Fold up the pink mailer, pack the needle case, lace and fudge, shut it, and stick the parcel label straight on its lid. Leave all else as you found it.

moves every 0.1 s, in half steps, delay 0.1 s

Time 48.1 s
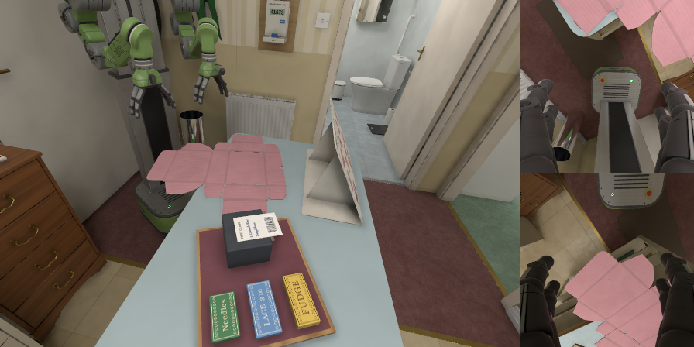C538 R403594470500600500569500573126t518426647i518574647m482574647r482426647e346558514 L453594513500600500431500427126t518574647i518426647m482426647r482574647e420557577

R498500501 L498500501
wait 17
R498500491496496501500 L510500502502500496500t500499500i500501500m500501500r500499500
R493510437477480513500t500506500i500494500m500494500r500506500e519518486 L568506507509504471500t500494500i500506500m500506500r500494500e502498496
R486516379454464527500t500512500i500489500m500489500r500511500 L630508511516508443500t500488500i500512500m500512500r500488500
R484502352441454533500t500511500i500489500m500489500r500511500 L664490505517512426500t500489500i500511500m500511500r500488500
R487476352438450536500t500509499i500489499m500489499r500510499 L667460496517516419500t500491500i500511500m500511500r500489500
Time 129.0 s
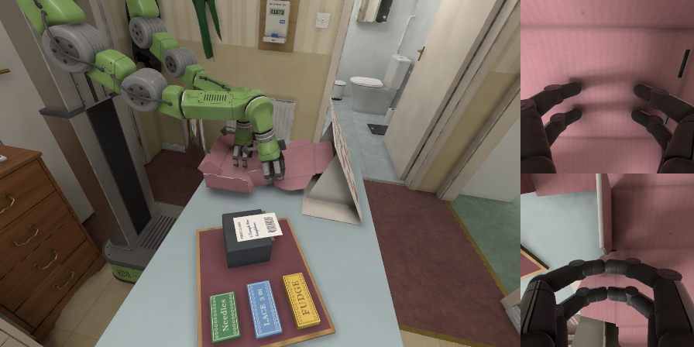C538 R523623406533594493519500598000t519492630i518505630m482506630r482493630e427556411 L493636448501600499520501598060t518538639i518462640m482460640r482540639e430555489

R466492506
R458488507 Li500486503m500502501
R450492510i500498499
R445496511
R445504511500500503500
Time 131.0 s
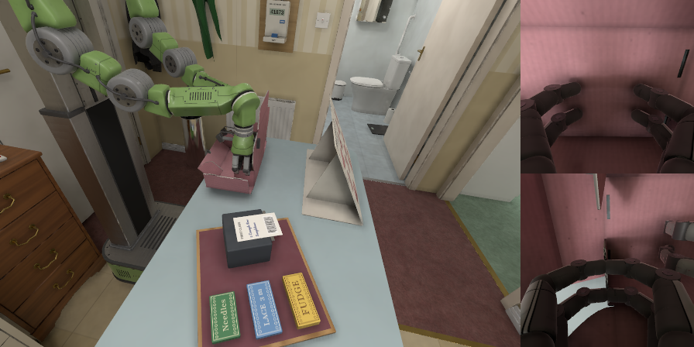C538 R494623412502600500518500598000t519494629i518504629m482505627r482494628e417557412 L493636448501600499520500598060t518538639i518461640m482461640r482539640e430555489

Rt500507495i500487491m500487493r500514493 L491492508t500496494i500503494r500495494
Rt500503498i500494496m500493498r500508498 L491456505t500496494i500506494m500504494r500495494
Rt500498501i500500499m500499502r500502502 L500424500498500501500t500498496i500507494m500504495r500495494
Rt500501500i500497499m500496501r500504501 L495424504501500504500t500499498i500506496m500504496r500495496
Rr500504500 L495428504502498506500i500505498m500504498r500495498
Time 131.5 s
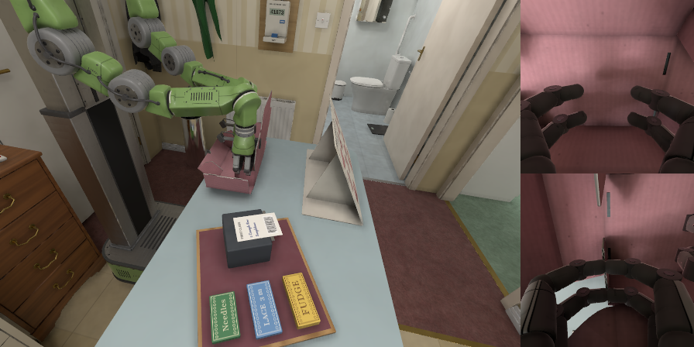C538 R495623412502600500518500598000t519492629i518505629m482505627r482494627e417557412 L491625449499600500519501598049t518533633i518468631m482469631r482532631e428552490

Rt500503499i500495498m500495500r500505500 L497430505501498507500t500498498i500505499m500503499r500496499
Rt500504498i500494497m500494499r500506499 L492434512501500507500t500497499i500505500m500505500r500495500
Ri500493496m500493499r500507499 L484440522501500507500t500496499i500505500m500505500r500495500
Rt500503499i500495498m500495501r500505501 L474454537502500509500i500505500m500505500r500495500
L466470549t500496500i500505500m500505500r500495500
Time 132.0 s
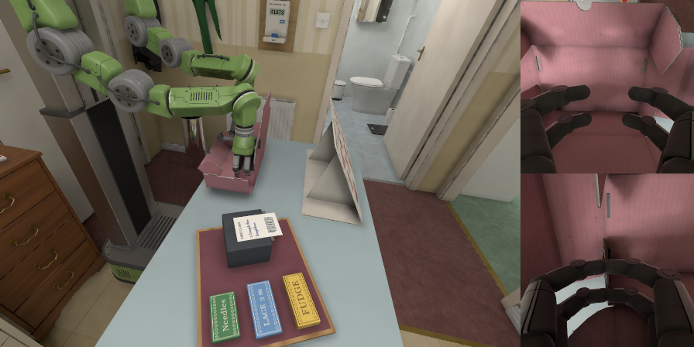C538 R495623412502600500518500598000t519493629i518504630m482505627r482494627e417557412 L488610452495600500518501598039t518530631i518474631m482475631r482526631e427547492

Rr500506500e503500500 L461486556504500507500t500495500i500505500m500505500r500495500e464506532
L458494558504500507500t500495500i500505500m500505500r500495500
L460498557502500509500t500496500i500505500m500505500r500495500
L458500555501500507500t500496500i500505500m500505500r500495500
L455502555501500507500t500496500i500505500m500505500r500495500
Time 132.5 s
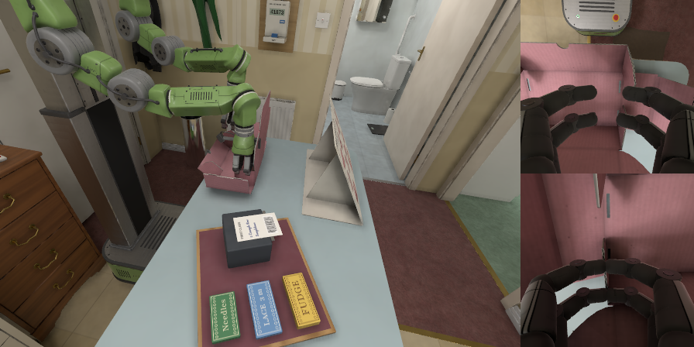C538 R494623412502600500518500598000t519493630i518505630m482505627r482494628e417557412 L478607466489599501518501598026t518523631i518481631m482482631r482518631e417547499

L451508551501500507500t500495500i500505500m500505500r500495500
L449514542504500507500t500495500i500505500m500505500r500495500
L446522532504500507500t500495500i500505500m500505500r500495500
Ri500494497 L445530522502500506500t500495500i500505500m500505500r500495500
L452540515501500507500t500495500i500505500m500505500r500495500
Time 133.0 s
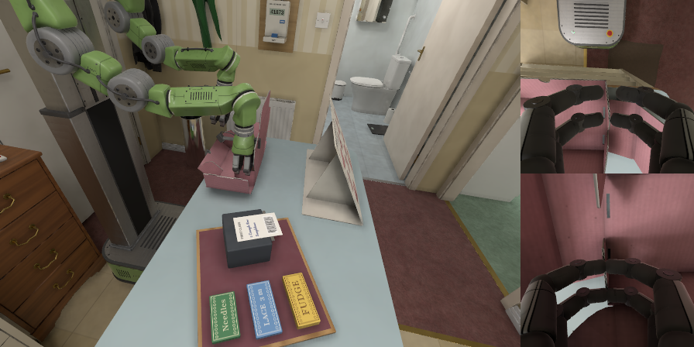C538 R494623412502600500518500598000t519493630i518505630m482505627r482494628e417557412 L464610477484599502518500598011t518516631i518489631m482489631r482511631e406547506

L471552509501500507500t500495500i500505500m500505500r500495500
Rt500504498m500494500r500507500 L490552504t500495500i500505500m500505500r500495500
Ri500493497m500493500 L500532500t500495500
Rt500505498i500492496m500493499r500508499 L502510499501500502500t500495499
Rt500504498i500494497m500494500r500507500 Lt500499499i500503499m500503498r500497498
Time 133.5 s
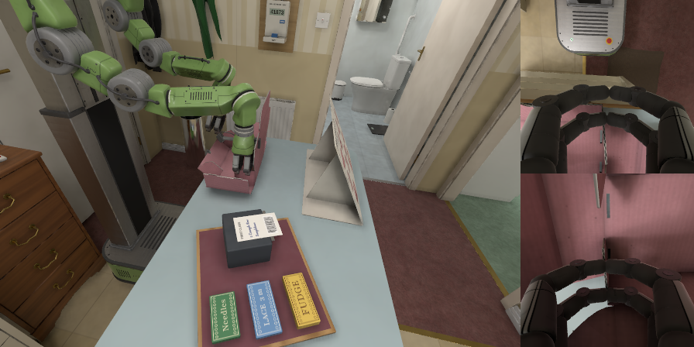C538 R494623412502600500518500598000t519493630i518504630m482505628r482494628e417557412 L459620479481598503518500598000t518508632i518494631m482494632r482507632e402551508

Rt500503498i500495497m500495500r500506500 Lt500495496i500509495m500510494r500490494
Rt500504498i500494497m500494500r500507500 L505502496t500498498i500505497m500506497r500494497
Ri500493496m500493499r500508499 L513508491
L523508487501498502500i500503498m500504498r500496498
Rt500505497i500492495m500492498r500509498 L539502487502498506500m500504497r500496497
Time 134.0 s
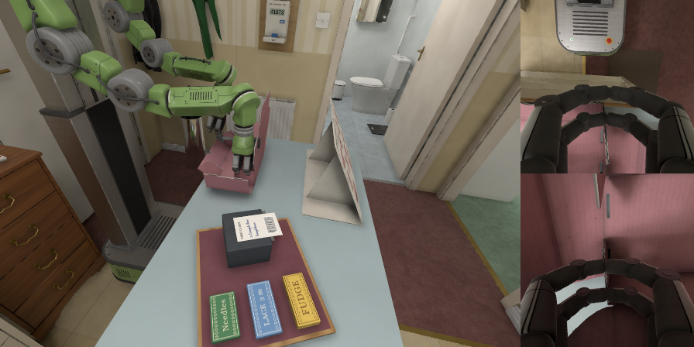C538 R494623412502600500518500598000t519493630i518504630m482505628r482494628e417557412 L461621478480598503518500598000t518508631i518496631m482494632r482506631e403551507

Rt500506497i500491495m500491498r500510498 L553492488502500509500t500498499i500503498
Rt500506496i500490494m500490497r500511497 L559490488501500507500
Rt500507496 L557496489t500499499r500496498
Ri500489493m500489496r500512496 L550504488i500503498m500503498
Rt500508495i500488492m500488495r500513495 L545510487498500494500i500502498r500497498
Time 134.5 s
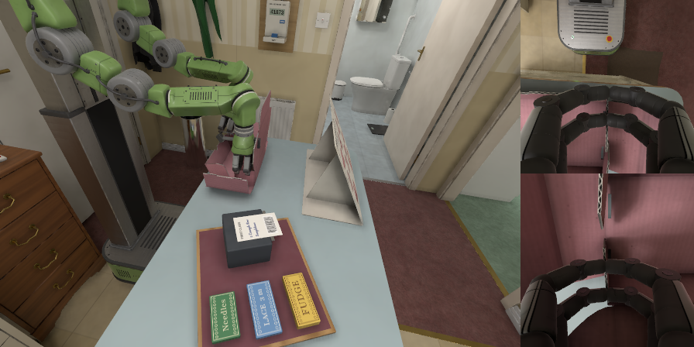C538 R494623412502600500518500598000t519493630i518504630m482505628r482494628e416557412 L473619475475597505517500598000t518508631i518496631m482494630r482506630e417549502

Ri500487492m500487495 L535514488496500480500r500497499
Rt500509494i500486491r500514494 L529516491495500467500m500503499
Rm500486494r500515494 L523516493495500464500
Rt500510494i500485490m500485493r500516493 L524510494495500473500m500503499
Rt500510493i500485489r500516492 L529506493497500484500t500498499i500504498m500505497r500496498
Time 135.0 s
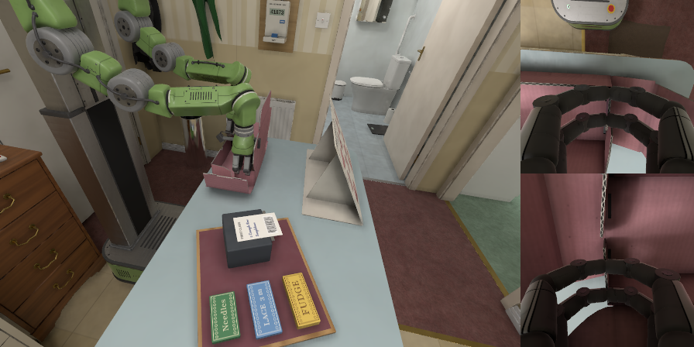C538 R494623412502600500518500598000t519493630i518504630m482505628r482494628e417557412 L482622472496600501517500599000t518508629i518496629m482494630r482506630e416553502

Ri500484489m500484492r500517492 L536506492t500492496i500512493m500513491r500487491
Rt500511492i500483488m500483491r500518491 L539504493t500487491i500519486m500521485r500480486
Rm500482491 L530504495t500487492i500520485m500522485r500479485
Rt499512492i500482487m500482490r500519490 L516502497i500520485m500521485
Ri500481486m500481489r500520489 L504502499500500500500r500479485
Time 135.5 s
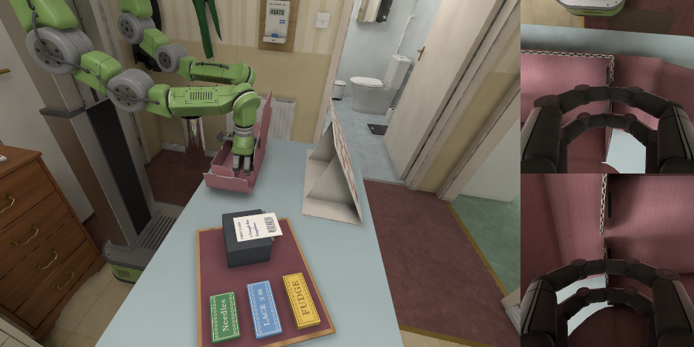C538 R495623412502600500518500598000t519494630i518504630m482505628r482494628e417557412 L490622471500600500517500599000t518506628i518496629m482495630r482505629e419554501

Rt500513491
Ri500480485m500480488r500521488 Lm500522484r500478485
hold
L507504499
L516504500500502500500
L523508499
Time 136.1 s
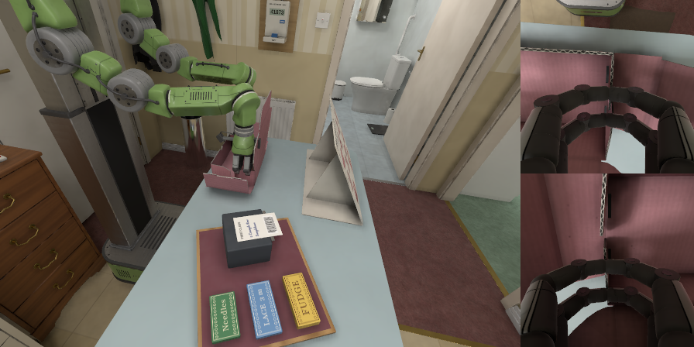C538 R494623412502600500518500598000t519494630i518504630m482505627r482494628e417557412 L491622471500600500517500599000t518506629i518496629m482495630r482505630e420554500

L521514497500502500500
L519518497
Rt500511491i500482486m500481489r500519489 L514522498
Rt500507495i500488491m500487494r500514494 L511526498
Rt500503497i500494496m500493498r500508498 L504528499
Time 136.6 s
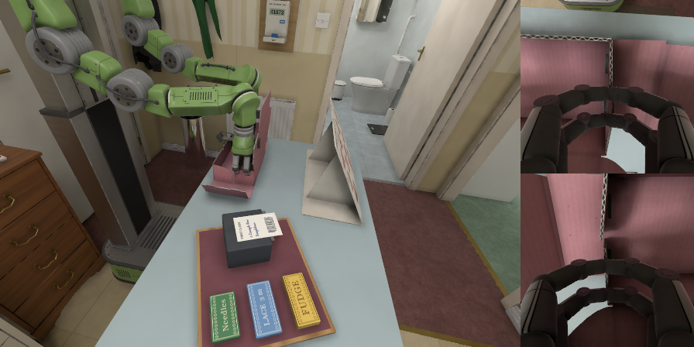C538 R494623412502600500518500598000t519494630i518504630m482505628r482494628e417557412 L496624470500600500518500598000t518506628i518496629m482495630r482505630e426553498

Rt499499499i500500499m500498501r500502501 L500530500m500522484
Rt499499499m500499501
Ri500500499r500501501 Li500521486
hold
Rm500500502r500500502
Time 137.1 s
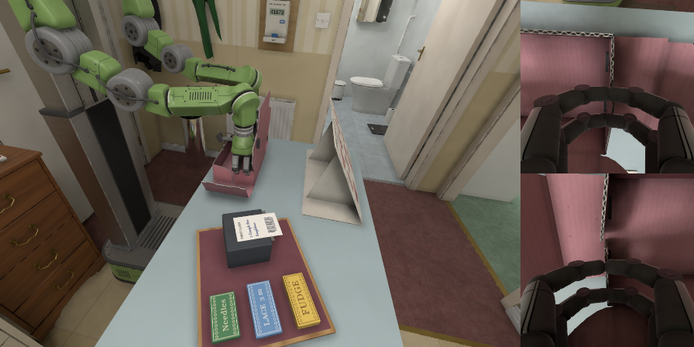C538 R494623412502600500518500598000t518491629i518505629m482505627r482494627e417557412 L496624470501600500518500598000t518506628i518496629m482495630r482505630e426554498

hold
R497508500t500498500i500501500m500503502r500497502
R497488500t500490502i500512502m500514504r500487504
R486460493504500502500t500481502i500523501m500525503r500476503 L500530500
R467428481510500499500t500480502i500524501m500524502r500476502
R452426457514500498500r500484500 Lm500522485
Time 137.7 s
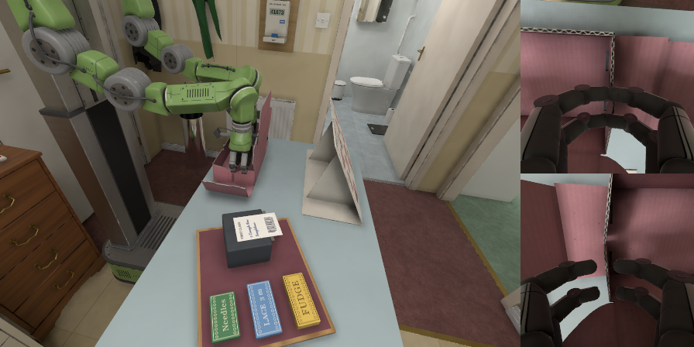C538 R491617411501600502518498598026t518478631i518520631m482522631r482478631e415557412 L497624470502600500518500598000t518506628i518496629m482495629r482505629e425554498

R452440430516500500500m500506500r500493500
R462466405517500501500i500502500r500499500
R474486389517500501500
R480502384516500500500t500501499m500499500
R482510385514500498500r500501500
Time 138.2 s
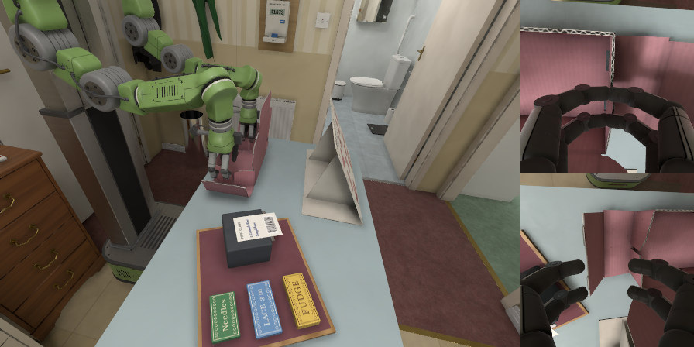C538 R480606390503599516518484597047t518468632i518531631m482532631r482468631e406554405 L497624470502600500518500598000t518506628i518496629m482495629r482505629e425554498

R487536407514502498500
R495572443514502498500
R500604476514500498500t500501500i500499500m500499500r500501500
R502616496514500498500
R503594503510500496500
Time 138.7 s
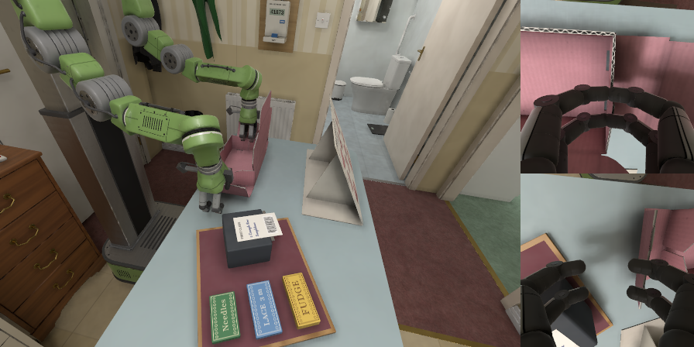C538 R477625374505595532517468593045t518470631i518530631m482531631r482469631e409558394 L497624470502600500518500598000t518506628i518496629m482495629r482505629e425554498

R504550505503502497500
hold
hold
hold
hold
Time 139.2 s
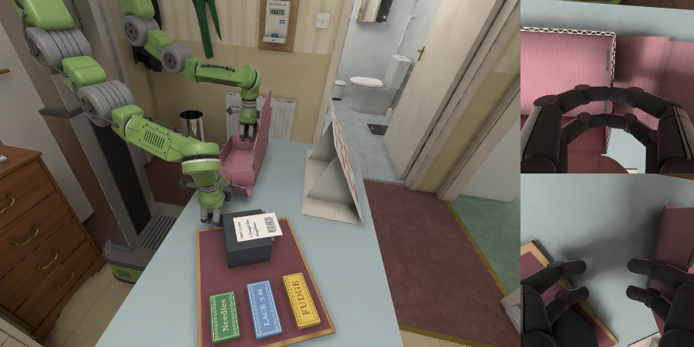C538 R477631375507594533518466592044t518470631i518530631m482530631r482469631e409560394 L497624470502600500518500598000t518506628i518496629m482495629r482505629e425554498

hold
R505502503
hold
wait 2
R509482535506500500500
R514462565510502499500
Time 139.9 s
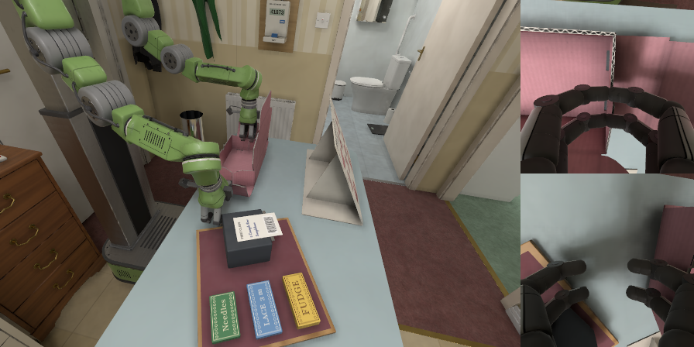C538 R477631375507594533518466592044t518470631i518530631m482530631r482469631e409560394 L497624470502600500518500598000t518506628i518496629m482495629r482505629e425554498

R519454579511502498500
R520458581513500499500
R522468582514498498500
R520482581516500497500
R519496576517500498500
